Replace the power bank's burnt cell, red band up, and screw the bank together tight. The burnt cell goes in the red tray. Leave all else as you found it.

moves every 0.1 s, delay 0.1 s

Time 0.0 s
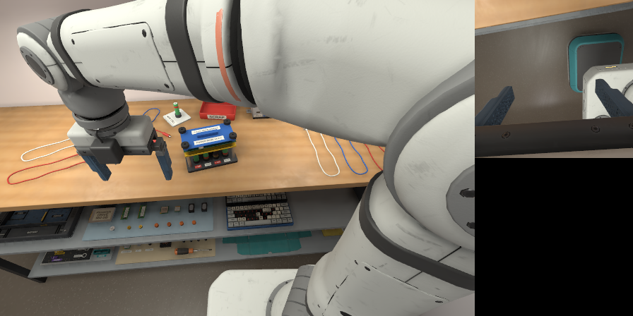C549 R452587313501600500600499501110e531516267

hold
B504500501
B514500504
B526500507
B536500512
B541501516
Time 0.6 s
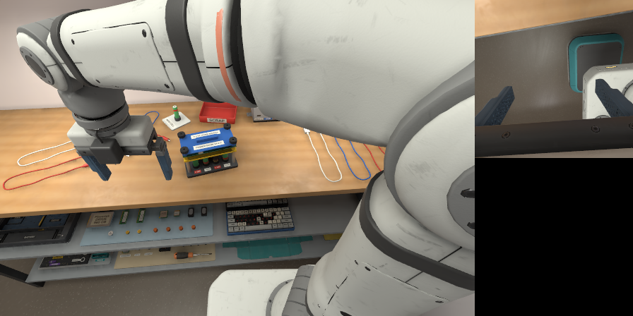C549 R452587313501600500600499501110e531516265

B540501518
B534501516
B524501512
B512501507
hold
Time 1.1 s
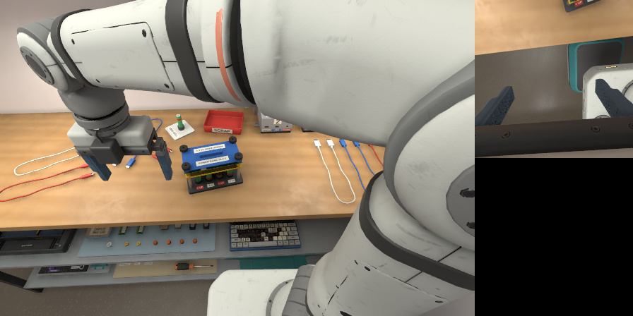C549 R452587313501600499600499501110e531516265

hold
hold
hold
hold
R505504509500512500478 B500500500
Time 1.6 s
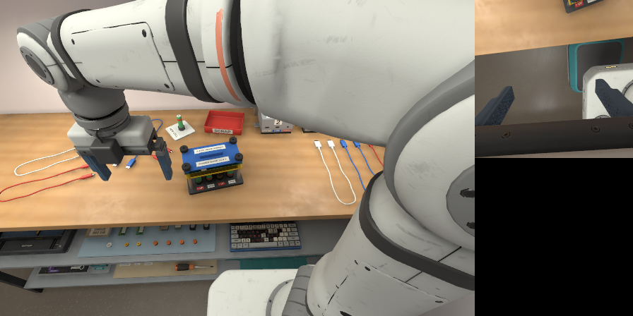C549 R452587313501600500600499501110e531516267

R510508519500526500500
R516512529500539501500
R519514534501548501500
R521516538500552500500
R521516538500553500500
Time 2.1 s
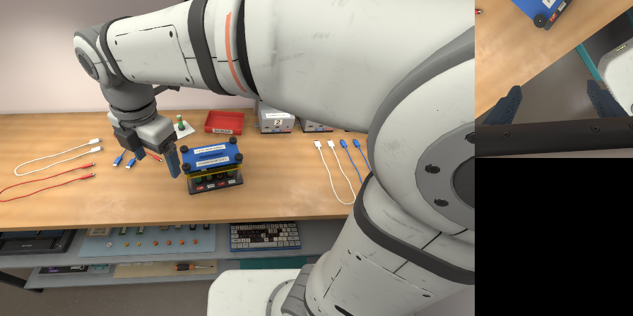C549 R459593326500600500582500443088e531516268

R521516538500553500500
R521515538500553500500
R520516539500553499500
R521516538501553499500
R521516537501553500500
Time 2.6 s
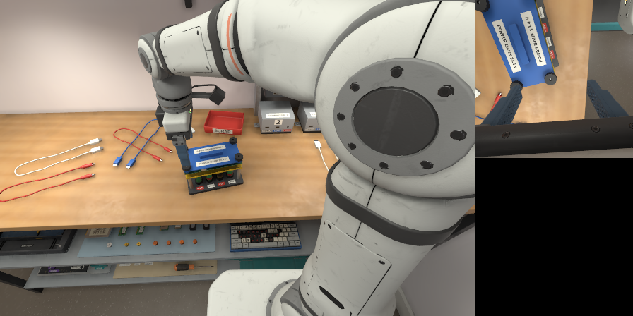C549 R472602348500600499489499401088e526518277

R520515535501551500500
R516512529500541500500
R512509521500529500500
R506504511501516500500
R502501504
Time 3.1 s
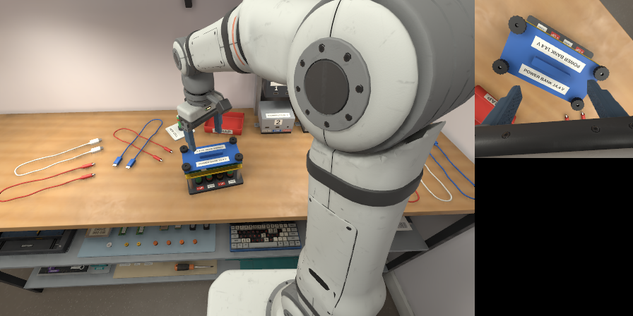C549 R479608361500600500431500428088e524519285

hold
hold
R510503505500500500460
R521507512500500500460
R532511519500500500460
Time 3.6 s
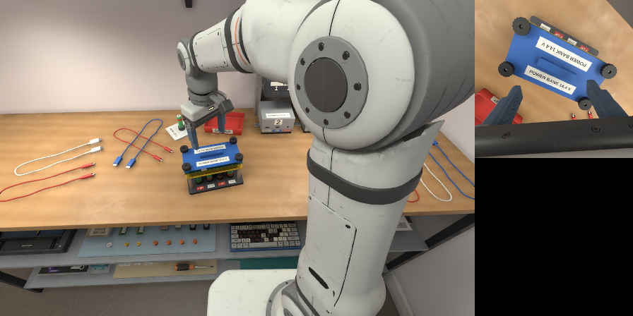C549 R482609363500600500430500428082e524519286

R536512522500500500460
R532510520500500499464
R524507514
R512504507
hold
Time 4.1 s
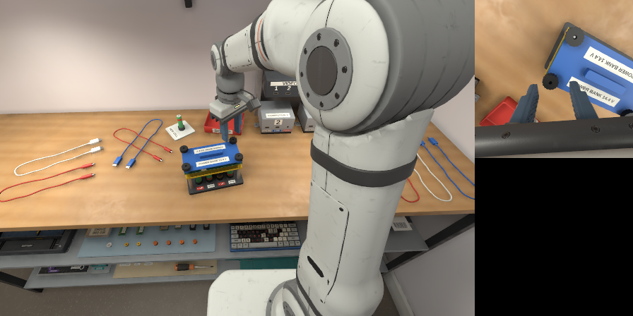C549 R497614372500600500430500428037e526520291

hold
R500499500
hold
hold
R499507500
R500514500
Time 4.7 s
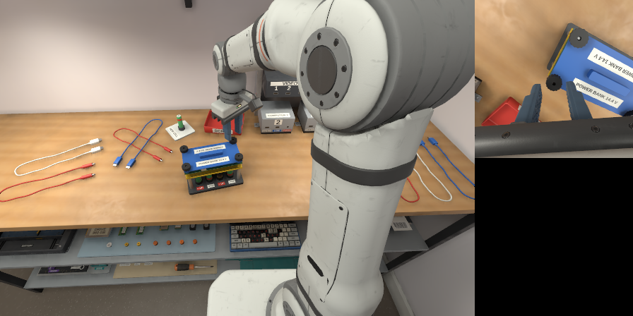C549 R497614372501600500430500428033e527520291

R500517500
R500515500500500501500
R500509500
R500503500500500500481
hold
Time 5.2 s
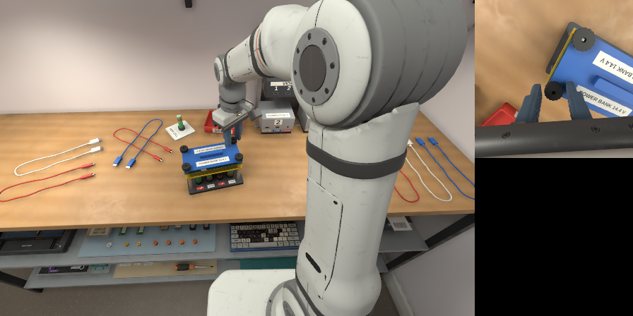C549 R497621372500600500430500428033e526521294

hold
hold
hold
hold
R500500500500496500500
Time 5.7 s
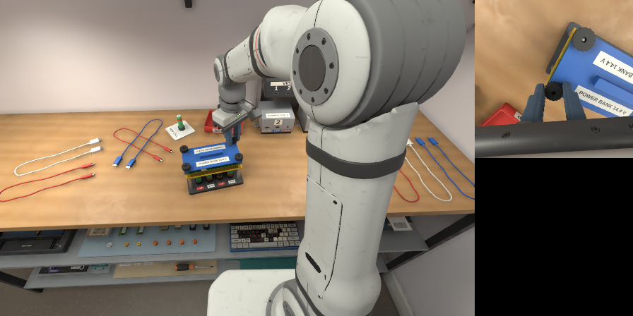C549 R497621372500600500430500428023e526521294

R500500500500475500500
R500500500500452500500
R500500500500440500500
R500500500500438500500
R500500500500439500500
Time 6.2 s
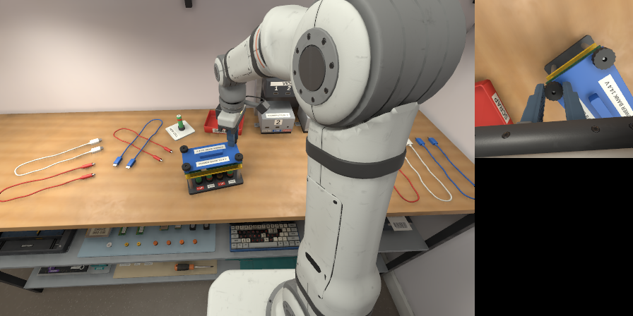C549 R497621372500600500480500402023e526521294

R500500500500439499500
R500500500501438499500
R500500500500438500500
R500500500500439500500
R500500500500439500500
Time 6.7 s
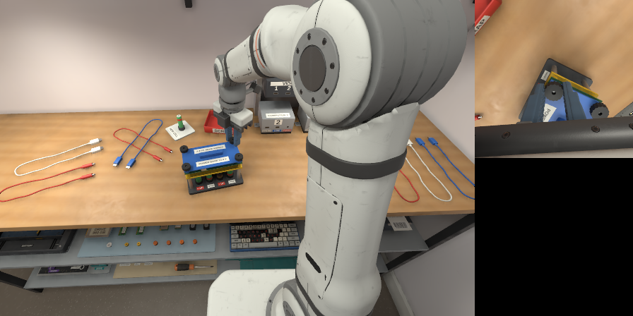C549 R497621372500600500580500440023e526521294

R500500501500438500500
R500500501500438500500
R500500501501439500500
R500500501501439500500
R500500501501439499500
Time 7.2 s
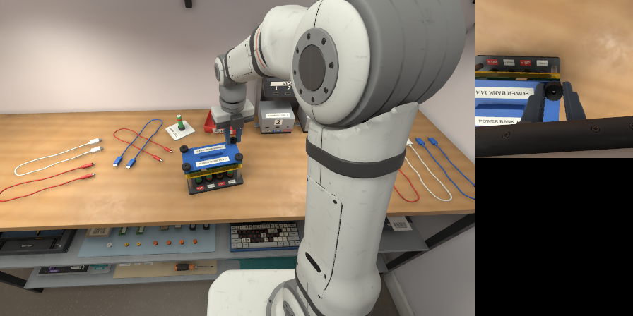C549 R497621372499600500584501555023e526521294

R500500500501438499500
R500500500501438499500
R500500500501439500500
R500500500501439500500
R500500500501438500500
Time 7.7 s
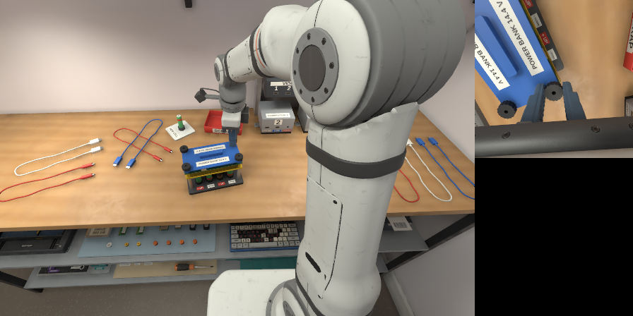C549 R497621372500600499498501600023e526521294

R500500500501438500500
R500500500501439500500
R500500500501439500500
R500500500500443500510
R500500500500465500500
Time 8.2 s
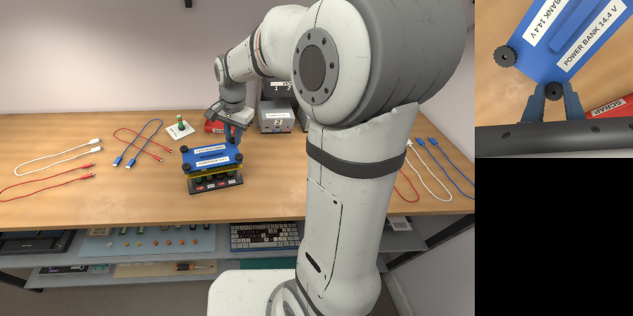C549 R497621372500600500409500542023e526521294

R500500500500492500500
R500500500500524500500
R500500500500548500500
R500499500500559500500
R500499500500560500500
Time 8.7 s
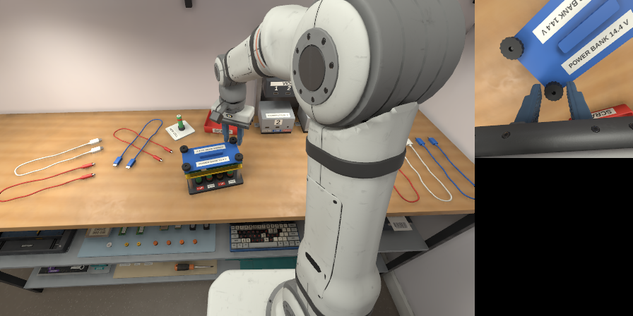C549 R497621372500600500411500546033e526521294

R500500500500561500500
R500500500500561500500
R500500500500561500500
R500500500500561500500
R500500500500561501500
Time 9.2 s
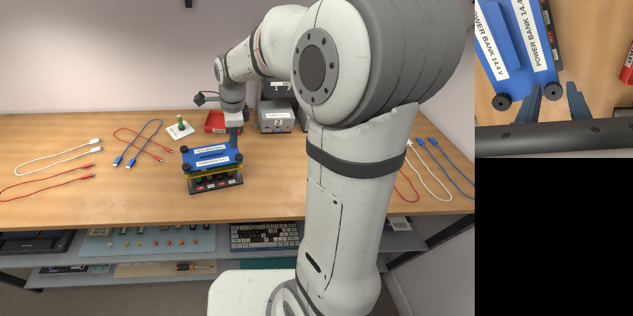C549 R497620372500600500501500600033e526521294

R500500500500560501500
R500499500500560500500
R500500500500561500500
R500500500500561500500
R500500499500561501500
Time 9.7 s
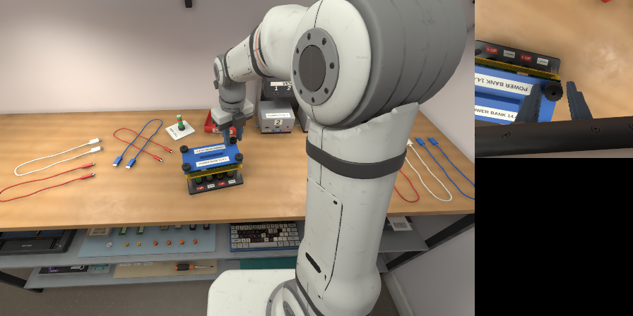C549 R497621372500600500594500533033e526521294

R500500499500561501500
R500500500500561501500
R500500500499561500500
R500500500499561500500
R500499500500561500500
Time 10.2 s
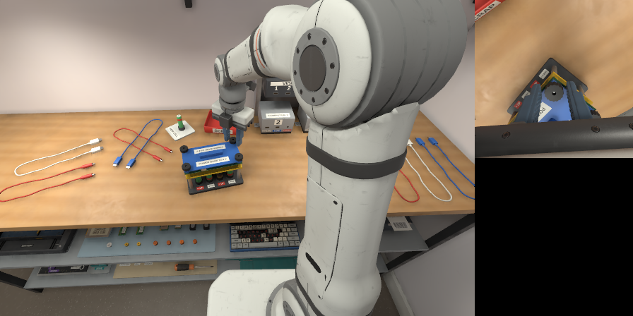C549 R497621372500600500579500439033e526521294

R500499500501560501500
R500500500500560501500
R500500500500561500500
R500500500500561500500
R500500500500557500486
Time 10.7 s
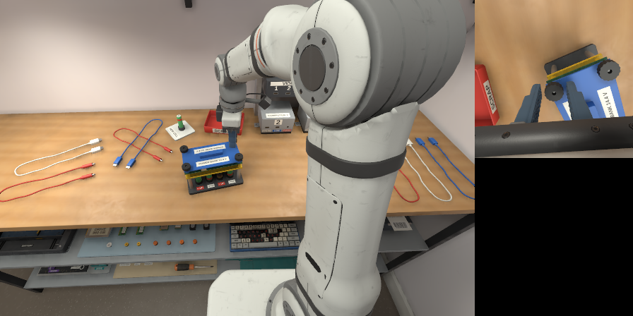C549 R497621372500600500470500405033e526521294

R500500500500538500500
R500500500500516500500
R500499499500504500500
R500499500
hold
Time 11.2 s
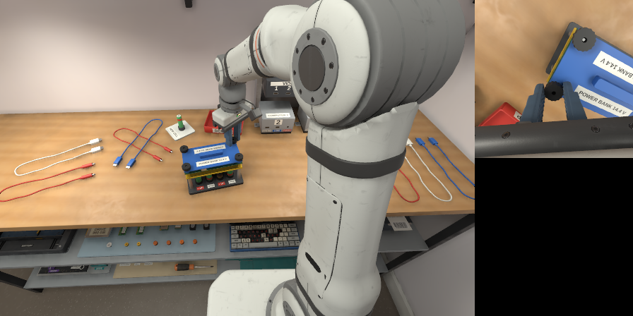C549 R497621372500600500431500428024e526521294

R500499500500500500494
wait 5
R500498500
hold
hold
R500498500500475500500
R500498500500450500500
R500498500500439500500
R500498500500439500500
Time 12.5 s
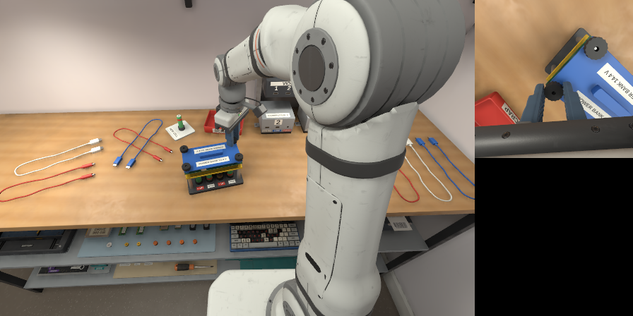C549 R497621372500600500459500409024e526521294

R500498500500439500500
R500498500500439500500
R500498500500438500500
R500498501501438500500
R500498501501439500500
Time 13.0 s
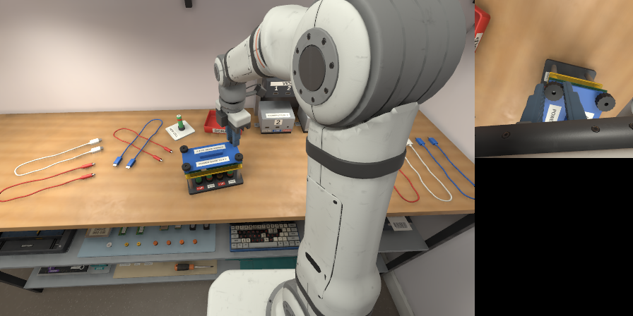C549 R497621372500600500564500423024e526521294

R500498501501439500500
R500498501501438500500
R500498501501438500500
R500498501501439499500
R500498501501439499500
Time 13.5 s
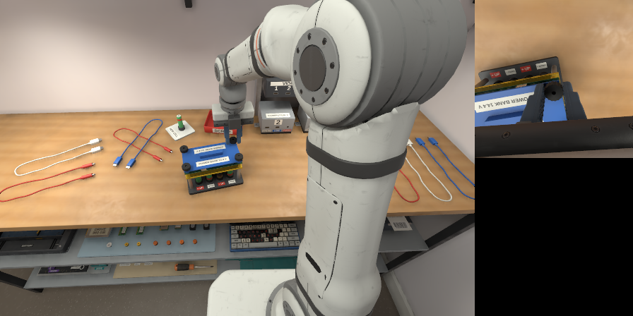C549 R497621372500600500597500525024e526521294

R500498501501438500500
R499498501500438500500
R499498501500439500500
R499498500501439500500
R499498500501438500500
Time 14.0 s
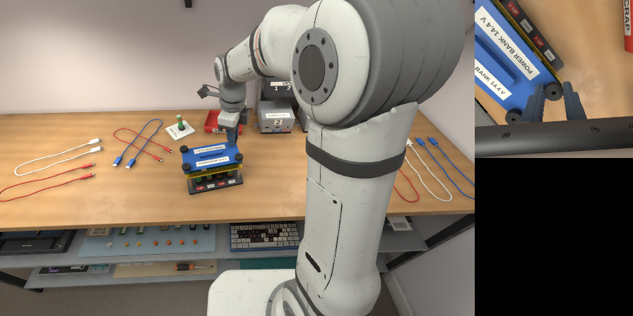C549 R497620372500600499510501600024e526521294

R499498500501438500500
R499498500500439500500
R499498500500439500500
R500498500501438500500
R500498500501443500510
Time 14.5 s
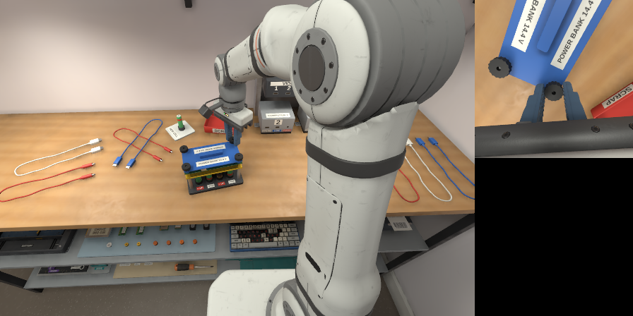C549 R497620372500600499414500552024e526521294

R500498500500465500509
R500498499500492500500
R500500499500524500500
R500501500500548500500
R500500500500559500500
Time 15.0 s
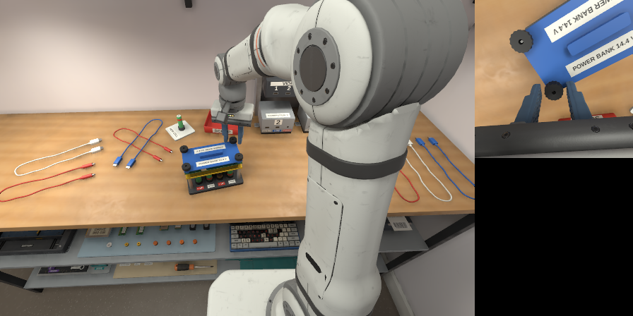C549 R497620372500600500407500536033e526521294

R500500500500561500500
R500500499500561500500
R500500500500561501500
R500500500500561501500
R500500500500561500500
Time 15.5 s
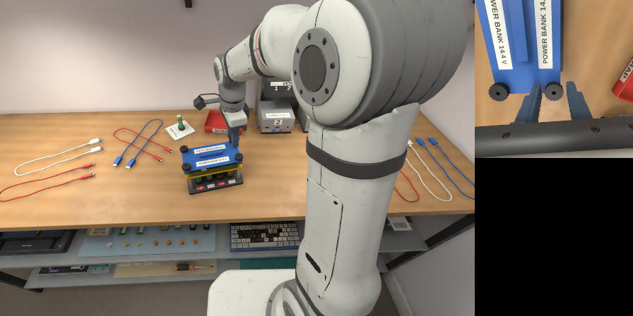C549 R497620372500600500479500598033e526521293

R500500500499560500500
R500500500500560500500
R500499500500561500500
R500499499500561501500
R500500500500561501500
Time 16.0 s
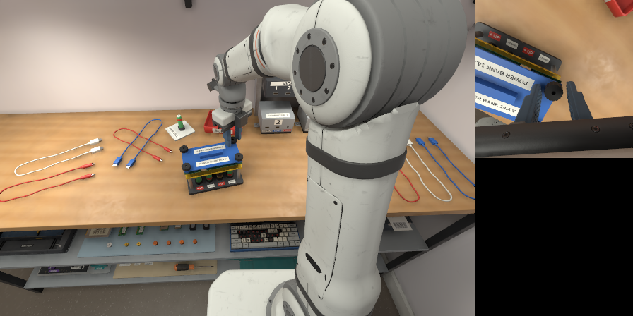C549 R497620372500600500578500562033e526521294

R500500500500561500500
R500500500500561500500
R500500500500561501500
R500500500500560501500
R500500500500560501500
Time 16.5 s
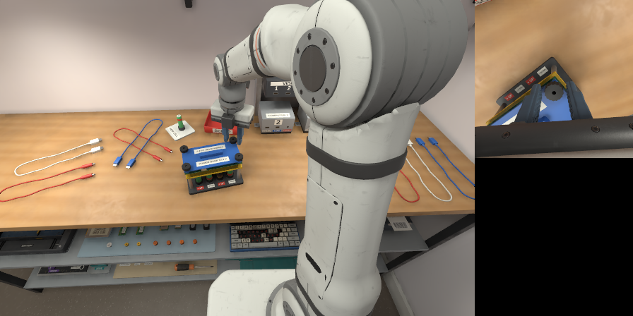C549 R497620372500600500585500448033e526521294

R500500500500561500500
R500499500500561500500
R500499500500561501500
R500500500500561501500
R500500499500561500500
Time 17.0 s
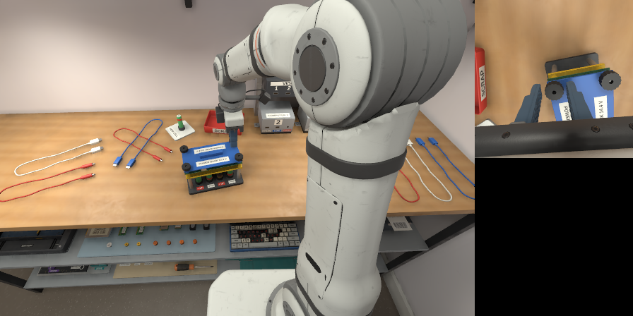C549 R497620372500600500491500400033e526521293

R500500500500557500486
R500499500500537500500
R500500500500516501500
R500500500500504500500
R500500500500501500500
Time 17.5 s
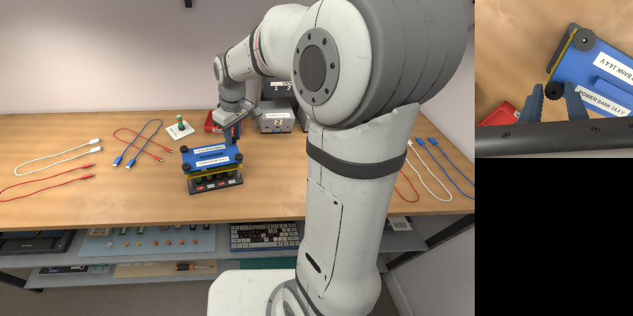C549 R497620372500600500431500427025e526521293

hold
R500500500500500500494
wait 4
R500501500
hold
hold
R500501500500475500500
R500501500500450500500
R500501500500439500500
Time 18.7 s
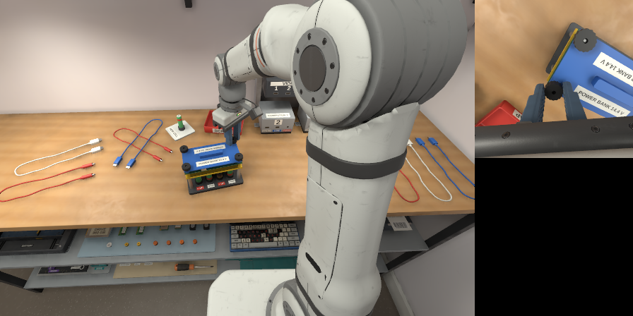C549 R497620372500600500440500420024e526521294

R500501500500438499500
R500501500500438499500
R500501500500438500500
R500501500500438500500
R500501500500438500500
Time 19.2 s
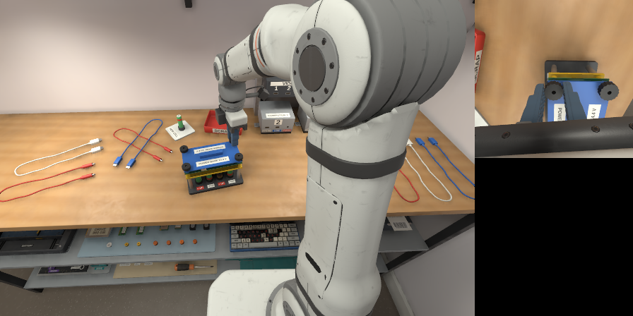C549 R497620372500600500555500416024e526521294

R500501500500438500500
R500501500501438500500
R500501500501438500500
R500501500500437500500
R500501500500437499500
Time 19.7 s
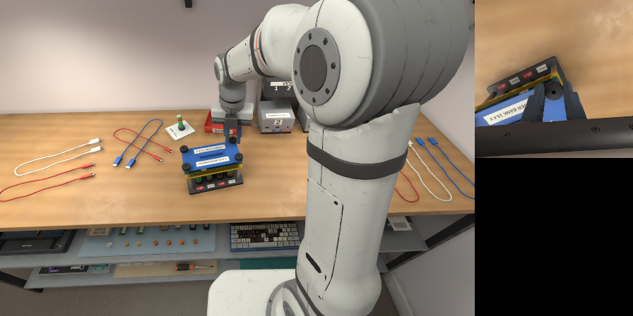C549 R497620372500600500600500501024e526521293

R500501500500438499500
R500501500500438500500
R500501500500438500500
R500501500500438500500
R500501500501438500500
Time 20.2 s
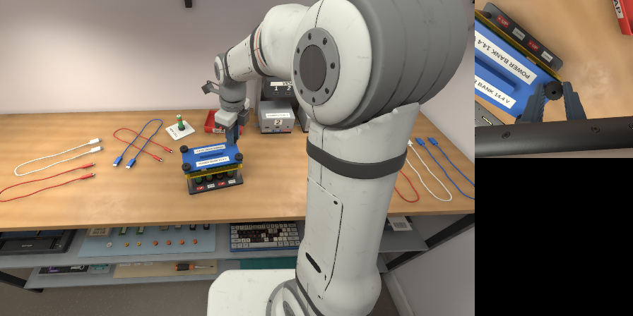C549 R497620372500600500542500591024e526521294

R499501500501438500500
R499501500501438499500
R499501500500438499500
R500501500500438500500
R500501500500438500500
